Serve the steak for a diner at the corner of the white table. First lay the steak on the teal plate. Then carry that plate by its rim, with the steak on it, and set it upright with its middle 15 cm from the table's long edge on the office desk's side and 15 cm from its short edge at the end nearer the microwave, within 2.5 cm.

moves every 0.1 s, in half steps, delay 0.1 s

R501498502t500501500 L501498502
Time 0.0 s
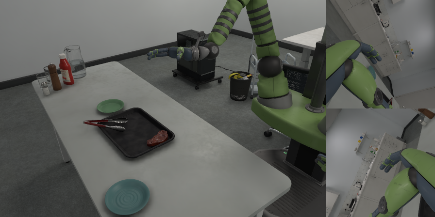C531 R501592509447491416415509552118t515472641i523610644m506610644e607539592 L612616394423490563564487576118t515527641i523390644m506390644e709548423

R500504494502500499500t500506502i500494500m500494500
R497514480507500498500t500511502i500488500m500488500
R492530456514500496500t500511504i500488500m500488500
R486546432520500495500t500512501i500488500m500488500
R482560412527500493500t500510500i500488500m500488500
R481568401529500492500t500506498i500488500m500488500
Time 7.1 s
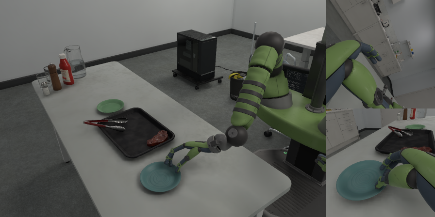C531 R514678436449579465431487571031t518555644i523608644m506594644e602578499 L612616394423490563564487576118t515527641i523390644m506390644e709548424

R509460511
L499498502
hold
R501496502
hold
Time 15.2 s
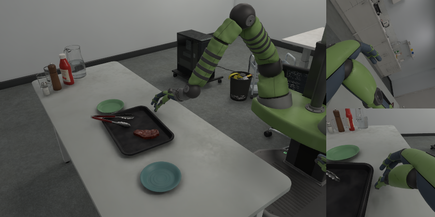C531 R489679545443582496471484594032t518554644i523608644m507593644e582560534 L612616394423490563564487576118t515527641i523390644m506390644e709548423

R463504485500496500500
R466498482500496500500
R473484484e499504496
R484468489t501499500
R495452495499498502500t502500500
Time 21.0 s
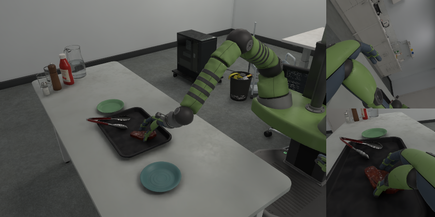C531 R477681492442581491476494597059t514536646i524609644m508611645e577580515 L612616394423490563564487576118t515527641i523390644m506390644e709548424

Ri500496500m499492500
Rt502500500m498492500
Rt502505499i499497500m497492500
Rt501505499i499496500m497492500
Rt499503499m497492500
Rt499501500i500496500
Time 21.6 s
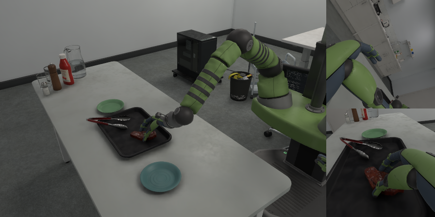C531 R476681492442581491476494597053t516535646i523603644m506603644e577580515 L612616394423490563564487576118t515527641i523390644m506390644e709548424

Rm498493500
Ri500496500
hold
hold
Ri500497500
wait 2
R502494501
R502484501
R502468501
R500454500m499495500
R503442497
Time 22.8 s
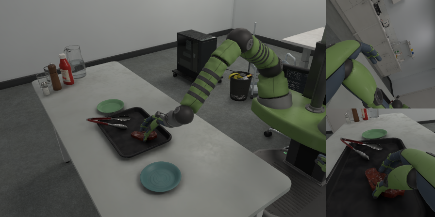C531 R477679491442581491476494597051t516534646i523599644m504600645e578579516 L612616394423490563564487576118t515527641i523390644m506390644e709548424

R504438493
R506442487e515478506
R506452485
R505468489
hold
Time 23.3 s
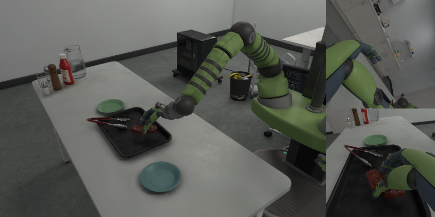C531 R477668490442581490476494597050t516534646i523598644m503599645e580574518 L612616394423490563564487576118t515527641i523390644m506390644e709548424

R502494501
hold
hold
R506496485500498500500
R512492466500494500500
R523490436500488500500
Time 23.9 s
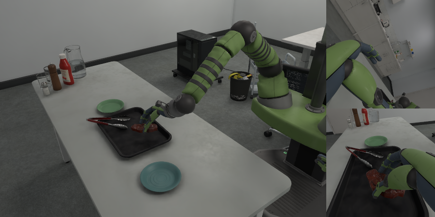C531 R478666488442581490476494597050t516534646i523598644m503599645e581573518 L612616394423490563564487576118t515527641i523390644m506390644e709548424

R531488413500484500500
R538488396500482500500
R540488389500480500500e524518461
R540490389500480500500e524522459
R541494387498480499500e524524459
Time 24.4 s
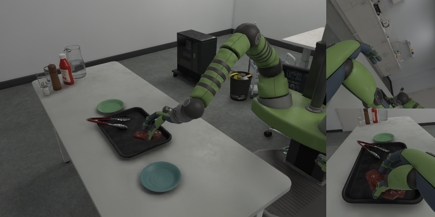C531 R484664471444581485466494594050t516534646i523598644m503599645e584575513 L612616394423490563564487576118t515527641i523390644m506390644e709548424

R541494387498480501500
R539496386499478502500
R539496386499478502500
R538500388500478500500
R538506395500480500500
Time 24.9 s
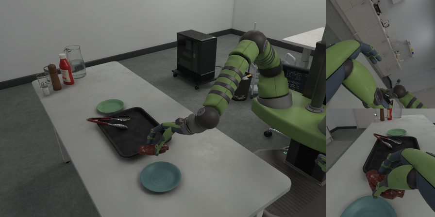C531 R491664449446581477454494589050t516534646i523598644m503599645e589580505 L612616394423490563564487576118t515527641i523390644m506390644e709548424

R536514402498480499500
R529530421498482499500e512546464
R520546443498486499500
R511558470499490502500
R506562487499494502500
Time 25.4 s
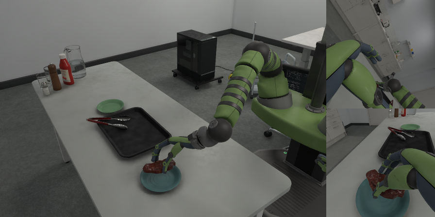C531 R499668428450581470442495581050t516534646i523598644m503599645e591589498 L612616394423490563564487576118t515527641i523390644m506390644e709548424

R502554499
R501542502500498500500
R499526502
hold
hold
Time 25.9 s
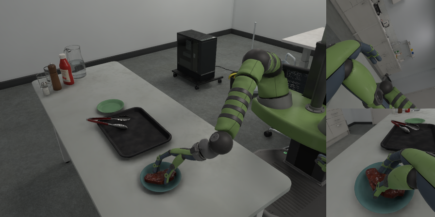C531 R499679426451581468440494580050t516534646i523598644m503599645e591595495 L612616394423490563564487576118t515527641i523390644m506390644e709548424

hold
hold
Ri500508499m502508500
hold
Rm502508499
Ri500504500m501508499
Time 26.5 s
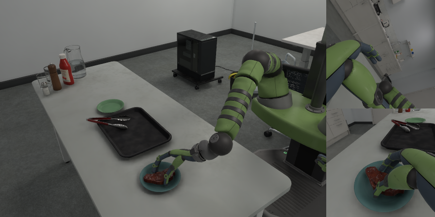C531 R499679426451581468439494579055t516536646i523605643m505606645e590595495 L612616394423490563564487576118t515527641i523390644m506390644e709548424

Rm501507499
Ri500503500
Ri500503500m500503500
hold
Ri500503500
Ri500503500
hold
Ri500502500
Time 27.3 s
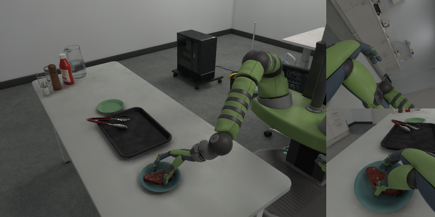C531 R499679426451581468439494579063t516536646i523614643m506615644e590595495 L612616394423490563564487576118t515527641i523390644m506390644e709548424

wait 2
R501480502499502498500t499480501i500490501m500490500
R501460504495504495500i500485501m500484500
R497434510493508488500t499483500i500486501m500486500
R495424517489512480500i500488500m500489500
R493438533487516473500i500489500m500489500
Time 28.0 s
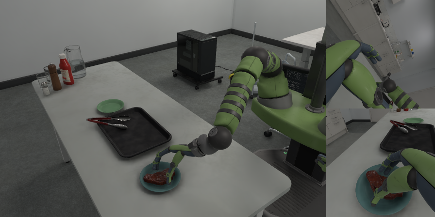C531 R499673426453582468442499581068t515517647i523599644m506600644e590593497 L612616394423490563564487576118t515527641i523390644m506390644e709548424

R490458549484518468500i500489500m500488500
R489478561481520465500i500488500m500488500e457464554
R487490567479522463500i500488500m500488500
R487494567480524461500i500488500m500488500
R489496568482524462500i500488500m500488500
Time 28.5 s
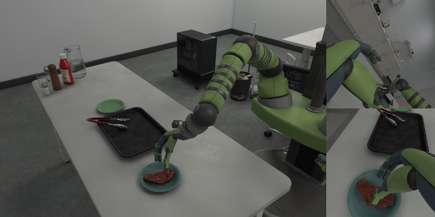C531 R498667436468587463455521587050t515516647i523580644m506581644e582585507 L612616394423490563564487576118t515527641i523390644m506390644e709548424

R489496568482522462500i500487500m500488500
R489496568481522463500t501504500i500498499m500499499
R488500565479522463500t501515501i499494498m500498499e440500570
R489502561479524463500t500499500i500497500m500496500e435510573
R489508553479524463500t500504500i499493499m500495499e434524571
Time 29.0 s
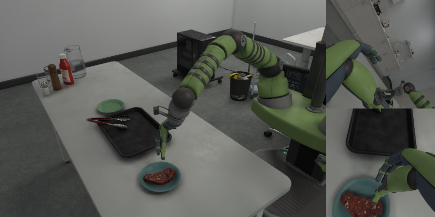C531 R496667448484588455478541589030t515524647i523568643m506571643e572581520 L612616394423490563564487576118t515527641i523390644m506390644e709548424

R491512545481522463500t500491499i500499501m500496500e438532563
R493516531484518468500e447538547
R495516519486514475500e459536534
R498512508490508483500
hold
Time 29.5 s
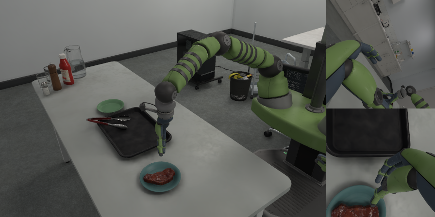C531 R495670455496584447501554584034t515517647i523565644m506566643e560587532 L612616394423490563564487576118t515527641i523390644m506390644e709548424

R501500502499502498500
hold
hold
hold
R500516500
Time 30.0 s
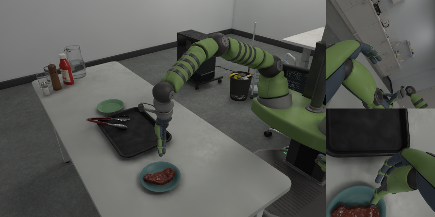C531 R495670455498584446503554584034t515516647i523565644m506566643e559588533 L612616394423490563564487576118t515527641i523390644m506390644e709548424

R499532498e485528502
R498546493
R498546487
R498534479
R499520473
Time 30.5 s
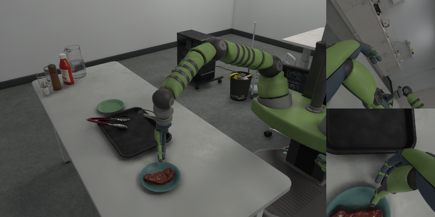C531 R495676454498584446503554584034t515516647i523565644m506566643e556593533 L612616394423490563564487576118t515527641i523390644m506390644e709548424

R499508468
R498502470
R500500479m501501501
hold
hold
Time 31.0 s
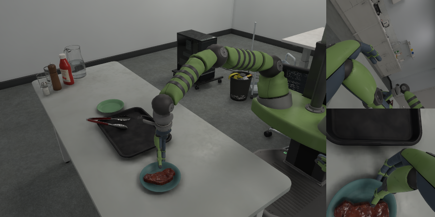C531 R494679448498584446503554584034t515516647i523565644m506565643e557599527 L612616394423490563564487576118t515527641i523390644m506390644e709548424

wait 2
R499502502t500505500i500495500m500495500
hold
R501504504t500505500i500495500m500495500
R500504506t500505500i500495500m499500500
R502504507t500505500i500495500m500501500
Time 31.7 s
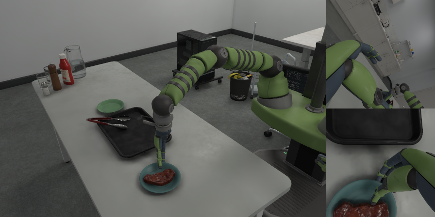C531 R494679448498584446503554584025t515521647i523561644m506561644e557599527 L612616394423490563564487576118t515527641i523390644m506390644e709548424

R502504507t500505500i500495500
R502504507t500505500i500499500
R502506509t499504500
Rt499504499
R502506509t500504499
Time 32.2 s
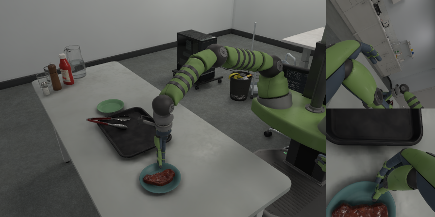C531 R494680448498584446503554584014t515528647i523557644m506557642e557599528 L612616394423490563564487576118t515527641i523390644m506390644e709548424

R500506508t500504500
R500508508t500505500
Rt500505500m500506502
R500506506
Rt500499500i500499500m500504503
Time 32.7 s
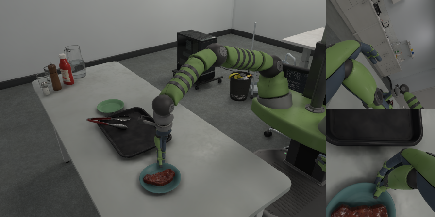C531 R494680449498584446503554584006t515535646i523557644m506555641e556598528 L612616394423490563564487576118t515527641i523390644m506390644e709548424

Rt501507500i499494498m500501502
Rt501516498i498489495m500499500
Rt502523496i498487494m500498499
Rm500498499
R501500504496500499500t502522497i499488496m500496499
R501490504492500500500t502522497
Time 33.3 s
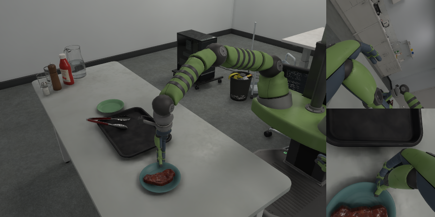C531 R494680449498584446503554584000t515538645i522552642m506553641e556598529 L612616394423490563564487576118t515527641i523390644m506390644e709548424

R503476505485500500500
R509462507481500501500m500495498
R515452506481500501500e493458554
R523456507483500501500e495460555
R524466505t502519496m499493497e497470541
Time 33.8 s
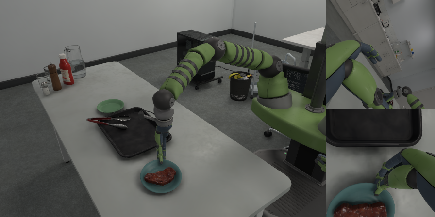C531 R495675450497579438503562579000t515540646i523552643m507554642e555592535 L612616394423490563564487576118t515527641i523390644m506390644e709548424

hold
R508488502
R504494501498498499500
R501496502
hold
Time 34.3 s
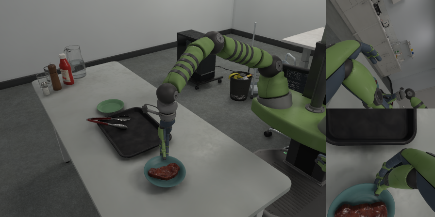C531 R498671450497576435503565576000t514540645i524552643m506555643e555588540 L612616394423490563564487576118t515527641i523390644m506390644e709548424

R501496502498500499500
R503498503
R518498503497500497500
R537498502497498495500t504520497m500492496
R563498504496496491500
